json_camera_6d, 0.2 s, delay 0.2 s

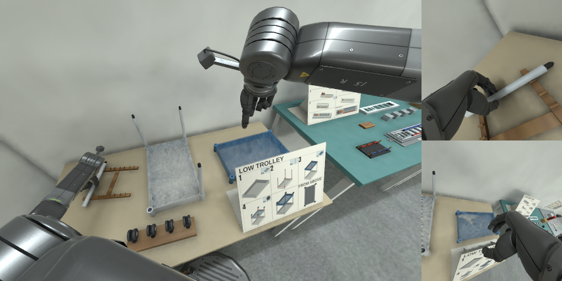R 102 -65 426, 0 71 71, 33 -67 67, 44, tips 15 17 124, 24 77 125, 6 76 125, -10 40 66, -21 39 60. L -591 224 761, 1 70 71, 99 -8 7, 13, tips 15 -33 124, 24 -60 126, 7 -60 125, -10 -40 65, -21 -39 59. Base. Head 19 45. Camera 725, 0 -70 -71
{"right": {"position": [0.102, -0.065, 0.426], "rotation": [-0.945, -0.230, 0.233, 0.327, -0.669, 0.667], "gripper": 0.044, "thumb": [0.015, 0.017, 0.124], "index": [0.024, 0.077, 0.125], "middle": [0.006, 0.076, 0.125], "ring": [-0.010, 0.040, 0.066], "little": [-0.021, 0.039, 0.060]}, "left": {"position": [-0.591, 0.224, 0.761], "rotation": [-0.111, -0.706, 0.699, 0.994, -0.083, 0.074], "gripper": 0.013, "thumb": [0.015, -0.033, 0.124], "index": [0.024, -0.060, 0.126], "middle": [0.007, -0.060, 0.125], "ring": [-0.010, -0.040, 0.065], "little": [-0.021, -0.039, 0.059]}, "base": [0.000, 0.000, 0.000], "head": [0.334, 0.781]}

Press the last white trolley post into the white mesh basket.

{"right": {"position": [0.102, -0.065, 0.426], "rotation": [-0.945, -0.230, 0.232, 0.327, -0.669, 0.668], "gripper": 0.044, "thumb": [0.015, 0.017, 0.124], "index": [0.024, 0.076, 0.125], "middle": [0.006, 0.076, 0.125], "ring": [-0.010, 0.041, 0.066], "little": [-0.021, 0.039, 0.059]}, "left": {"position": [-0.591, 0.203, 0.739], "rotation": [-0.102, -0.712, 0.695, 0.995, -0.078, 0.066], "gripper": 0.000, "thumb": [0.017, -0.052, 0.118], "index": [0.022, -0.051, 0.123], "middle": [0.005, -0.053, 0.122], "ring": [-0.010, -0.040, 0.061], "little": [-0.020, -0.040, 0.055]}, "base": [0.000, 0.000, 0.000], "head": [0.334, 0.781]}
